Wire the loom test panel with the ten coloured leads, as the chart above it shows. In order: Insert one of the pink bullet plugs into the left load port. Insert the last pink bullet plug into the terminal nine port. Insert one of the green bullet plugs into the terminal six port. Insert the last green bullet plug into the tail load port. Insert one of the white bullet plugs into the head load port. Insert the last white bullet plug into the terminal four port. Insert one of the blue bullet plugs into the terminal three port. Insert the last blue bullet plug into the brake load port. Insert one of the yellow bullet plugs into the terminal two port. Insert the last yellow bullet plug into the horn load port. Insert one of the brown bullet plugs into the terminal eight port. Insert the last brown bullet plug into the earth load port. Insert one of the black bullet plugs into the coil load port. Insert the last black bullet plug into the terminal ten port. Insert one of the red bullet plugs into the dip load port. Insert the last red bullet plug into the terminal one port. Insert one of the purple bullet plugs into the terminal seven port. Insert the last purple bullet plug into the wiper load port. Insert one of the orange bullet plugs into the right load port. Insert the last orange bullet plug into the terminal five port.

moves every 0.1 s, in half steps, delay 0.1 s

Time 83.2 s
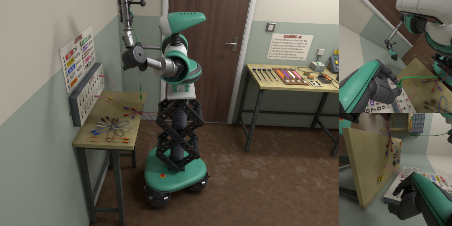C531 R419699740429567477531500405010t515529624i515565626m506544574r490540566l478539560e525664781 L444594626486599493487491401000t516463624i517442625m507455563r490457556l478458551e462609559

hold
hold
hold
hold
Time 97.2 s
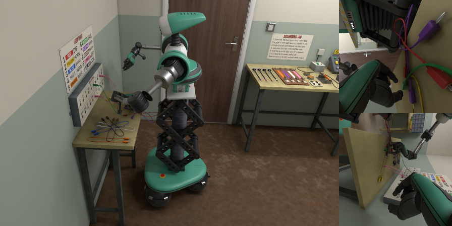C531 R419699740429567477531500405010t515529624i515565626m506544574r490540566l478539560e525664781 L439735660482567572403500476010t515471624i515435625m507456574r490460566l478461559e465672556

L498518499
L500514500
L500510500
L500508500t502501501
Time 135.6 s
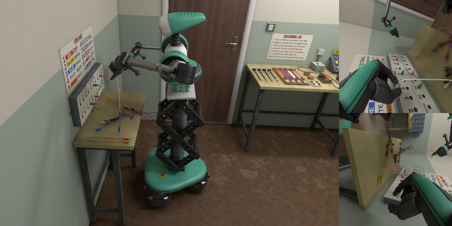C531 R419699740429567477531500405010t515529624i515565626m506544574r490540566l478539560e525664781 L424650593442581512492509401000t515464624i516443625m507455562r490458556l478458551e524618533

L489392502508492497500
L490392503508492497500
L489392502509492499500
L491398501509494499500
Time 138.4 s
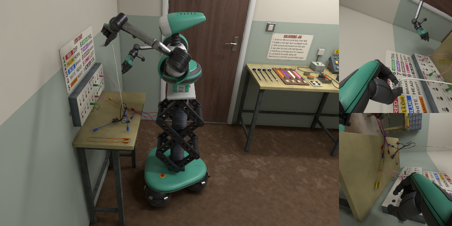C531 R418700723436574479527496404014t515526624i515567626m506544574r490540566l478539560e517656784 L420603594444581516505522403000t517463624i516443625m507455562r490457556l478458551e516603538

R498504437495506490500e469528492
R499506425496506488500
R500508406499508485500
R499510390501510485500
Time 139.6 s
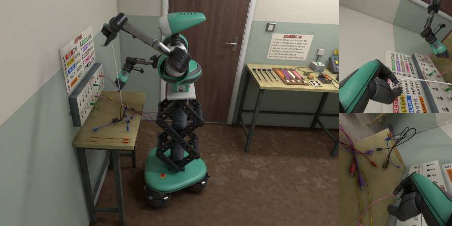C531 R421709662457590502497501400014t515526624i515567626m506544574r490540566l478539560e480688754 L420603594444581516505522403000t517464624i516443625m507455562r490457556l478458551e516603538

R496526393500520483500
R492528396496518481500
R488530397494518483500
R487534399492518482500
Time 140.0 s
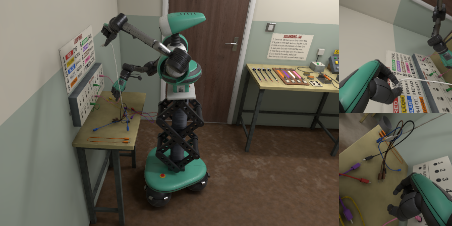C531 R420715639469595509482503402014t515526624i515567626m506544574r490540566l478539560e471694731 L420603594444581516505523403000t517464624i516443625m507455562r490457556l478458551e516604538

R486538401489518483500
R488542420490514486500
R494546444495508492500
R497544469497504497500
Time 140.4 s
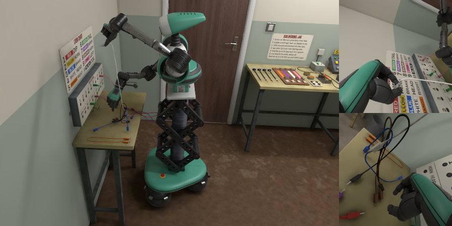C531 R419723618482598507471501404014t515526624i515567626m506544574r490540566l478539560e468695712 L419603593444581516505523403000t517464624i516443625m507455562r490457556l478458551e516604538

R497538486
R497526497
Lt501474489
hold
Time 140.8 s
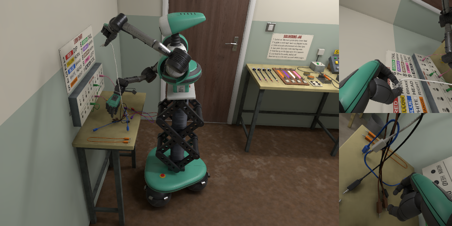C531 R418730613483598506469501405014t515526624i515567626m506544574r490540566l478539560e470696707 L420603594444581516505523403000t517464624i516443625m507455562r490457556l478458551e516604538

hold
hold
hold
R511506504493496502500
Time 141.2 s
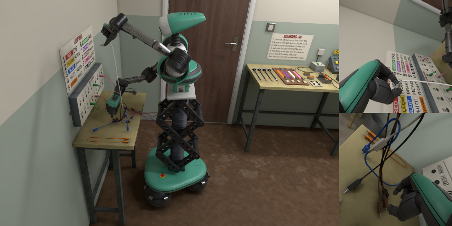C531 R418731613483598506469501405014t515526624i515567626m506544574r490540566l478539560e470696708 L420603594444581516505523403000t514464624i516443625m507455562r490457556l478458551e516604538

R518514509489492502500 Lt505474489
R514518508491494501500
R506516502
R500514500
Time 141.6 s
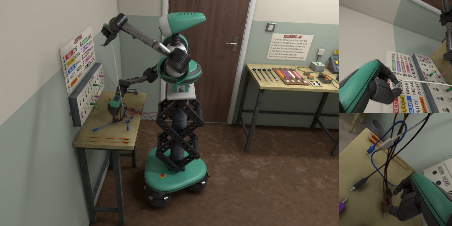C531 R421733614482598500472495404014t515526624i515567626m506544574r490540566l478539560e473698712 L420603594444581516505523403000t514464624i516443625m507455562r490457556l478458551e516604538

R498510499
R500504500
hold
hold
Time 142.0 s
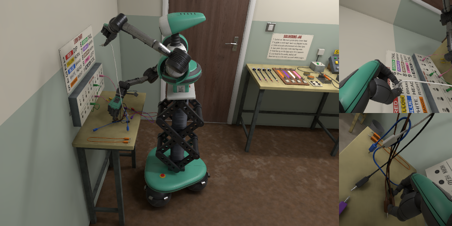C531 R421735614482598500473495404014t515526624i515567626m506544574r490540566l478539560e473699712 L419603593444581516505523403000t514464624i516443625m507455562r490457556l478458551e516604538

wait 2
R500502500
R500506500
R500508500 Lt506474488
R498506499
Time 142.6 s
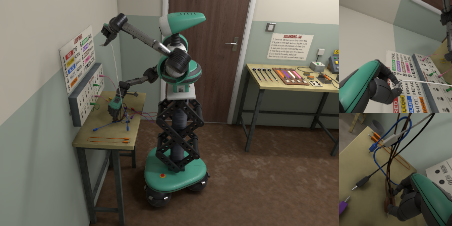C531 R421736614482598500473495404014t515526624i515567626m506544574r490540566l478539560e473699712 L419603594444581516505523403000t514464624i516443625m507455562r490457556l478458551e516604538

R497506501
R497508501
hold
hold
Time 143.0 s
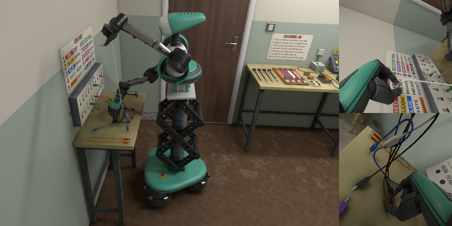C531 R421736614482598500473495404015t515526624i515567626m506544574r490540566l478539560e473699711 L420603594444581516505523403000t515464624i516443625m507455562r490457556l478458551e516604538

hold
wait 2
R497510501502500501500i499501500
R496512499507500498500
R496512499510500495500
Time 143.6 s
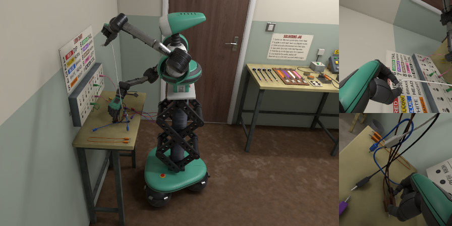C531 R421736614482598500473495404015t515526624i515567626m506544574r490540566l478539560e473699711 L420603594444581516505523403000t515464624i516443625m507455562r490457556l478458551e516604538

R496512499512500496500t500500501
R498512499510500497500
Ri500501500
Rt500502500i500502500
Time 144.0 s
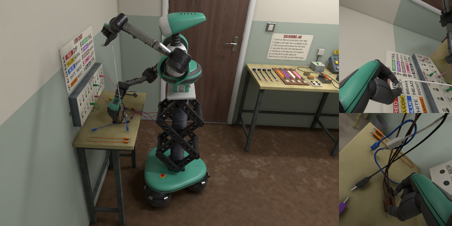C531 R420737613484598507473503404016t515525625i515567625m506544574r490540566l478539560e471697708 L420603594444581516505523403000t515464624i516443625m507455562r490457556l478458551e516604538

hold
Ri500502500
R499512502t500501499
Rt500501499
Ri500502501
L498496489
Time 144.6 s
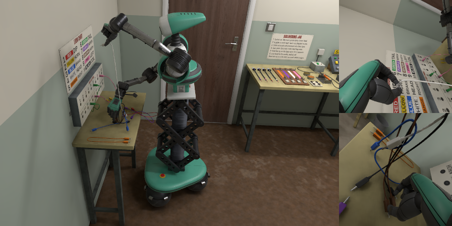C531 R420737613484598508473503404015t515525624i515567624m506544574r490540566l478539560e471697707 L420603594444581516505523403000t515464624i516443625m507455562r490457556l478458551e516604538

Rt500502500 L499488474500502504500
Rt500501500 L499480457503504510500
Ri500503501 L501472441503506514500
L501468430505506515500
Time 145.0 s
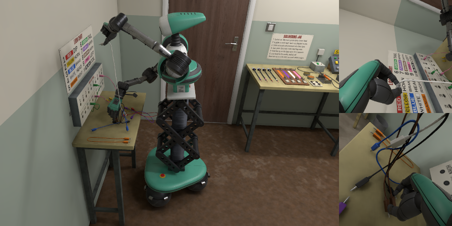C531 R420737613484598507473503404014t515526624i515567625m506544574r490540566l478539560e471697708 L420600587440578518502524403000t515464624i516443625m507455562r490457556l478458551e516606536

Ri500504501 L500468427505506515500
L499468429505504515500
Rt500499500 L499466429505504515500
L499466429505506515500
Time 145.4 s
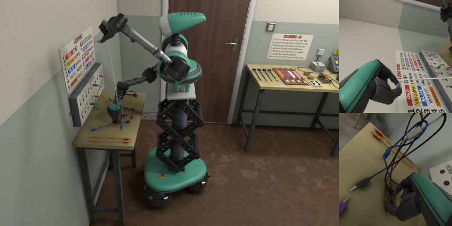C531 R420737613484598507473502404014t515526624i515567625m506544574r490540566l478539560e471697708 L420593572432570524495528404000t515464624i516443625m507455562r490457556l478458551e515613533

L499468429505506515500
Ri500505501 L499468429507504515500
Ri500505502 L498468431507504515500
L498468431505504515500
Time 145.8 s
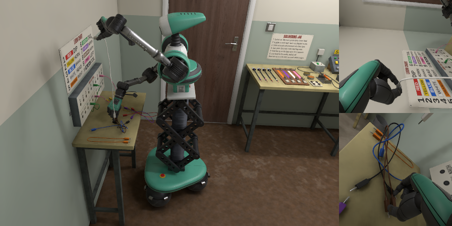C531 R420737613484598507473502404015t515525624i515567625m506544574r490540566l478539560e471697708 L420586557426560530488532406000t516463624i516443625m507455562r490457556l478458551e513614533

L498468431506504513500
Ri500506501 L499470435506504513500
L496474443506504511500
L496478454505502508500
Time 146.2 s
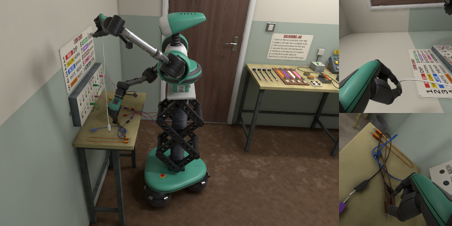C531 R420736613484598507473502404015t515525624i515567626m506544574r490540566l478539560e471697708 L420579543421551535481534408000t516463624i516443625m507455562r490457556l478458551e509609535

Ri500507501 L496484464503502508500
L498490476502502505500
hold
hold
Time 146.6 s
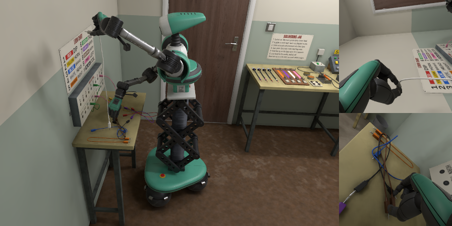C531 R420736613484598507473502404015t515525624i515567626m506544574r490540566l478539560e471697708 L420575536419546538478536409000t516463624i516443625m507455562r490457556l478458551e504606537

L498500499
hold
Ri499507501
Ri499508501
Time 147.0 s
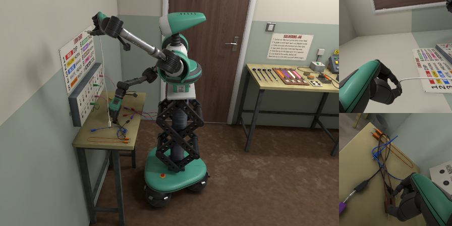C531 R420736613484598507473502404015t515525624i515567626m506544574r490540566l478539560e471697708 L420575536420546538478536409000t516463624i516443625m507455562r490457556l478458551e504605537

hold
hold
hold
hold
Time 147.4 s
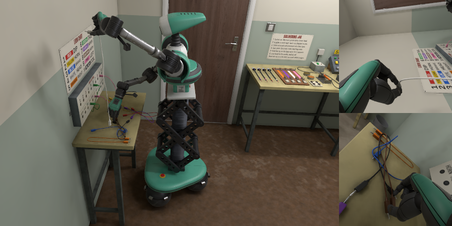C531 R420736613484598507473502404015t515525624i515567625m506544574r490540566l478539560e471697708 L420575536420546538478536409000t516463624i516443625m507455562r490457556l478458551e504605537

hold
hold
hold
hold
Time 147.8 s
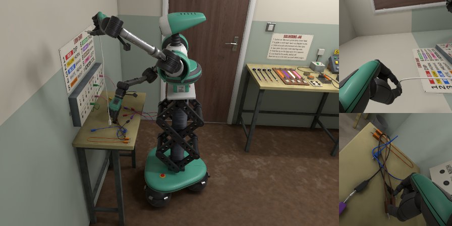C531 R420736613484598507473502404015t515525624i515567625m506544574r490540566l478539560e471697708 L420575536420546538478536409000t516463624i516443625m507455562r490457556l478458551e504605537

Ri500509500
hold
R499512502
hold
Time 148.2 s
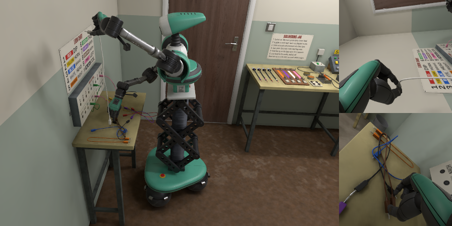C531 R420737613484598507473503404016t515525624i515569624m506544574r490540566l478539560e471697708 L420575536420546538478536409000t516463624i516443625m507455562r490457556l478458551e504605537

Rt500501500i499506502
R499512502i499504502
hold
Ri500503501
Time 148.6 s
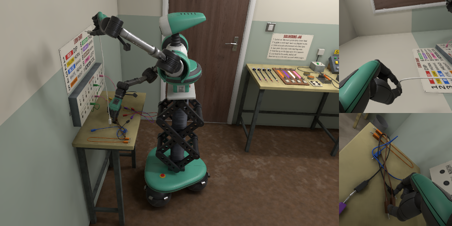C531 R420736613484598507473502404016t515526624i515571625m506544574r490540566l478539560e471697708 L420575536420546538478536409000t516463624i516443625m507455562r490457556l478458551e504605537

Ri500503501
Ri500502501
hold
Ri500502501
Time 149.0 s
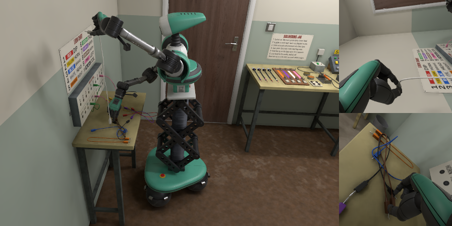C531 R420736613484598507473502404016t515526624i515570626m506544574r490540566l478539560e471697708 L420575536420546538478536409000t516463624i516443625m507455562r490457556l478458551e504605537

hold
Ri500501500
hold
hold
